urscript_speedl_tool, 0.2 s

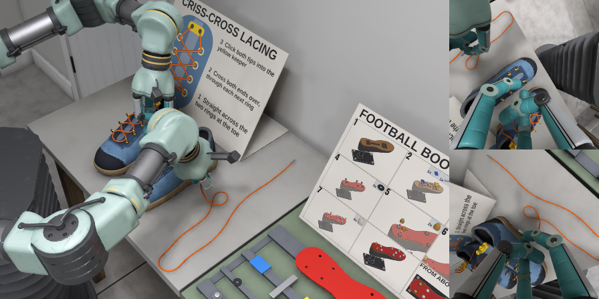R -43 883 828, 21 90 39, -57 44 -69, 8, tips 0 24 113, 6 3 144, -5 3 144. L -168 811 890, -16 92 -35, -75 -35 -56, 21, tips 0 -28 101, 12 -7 146, -12 -7 147. Base. Camera 1000, 0 70 72, 100 0 0

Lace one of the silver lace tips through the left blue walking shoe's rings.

speedl(in_tool([-0.023, 0.085, -0.039, 0.01, -0.02, 0.10]), a=5) # right
rq_move(228) # right
set_thumb([0.000, 0.000, 0.000]) # right
set_index([0.000, 0.000, 0.000]) # right
set_middle([0.000, 0.000, 0.000]) # right
speedl(in_tool([0.004, -0.007, 0.015, 0.00, 0.00, 0.00]), a=5) # left
rq_move(216) # left
set_thumb([0.000, -0.005, 0.010]) # left
set_index([0.000, 0.000, 0.000]) # left
set_middle([0.000, 0.000, 0.000]) # left
set_base([0.000, 0.000, 0.00])
